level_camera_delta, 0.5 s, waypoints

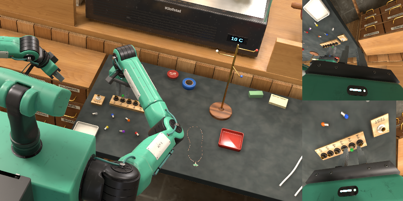R 1 1472 1448, 0 100 0, -90 0 44, 26. L -248 1356 1409, 41 87 28, -63 5 77, 23. Camera 1524, 6 72 69, 100 -8 0

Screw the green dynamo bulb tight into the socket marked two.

R501503498500500500497 L500500500
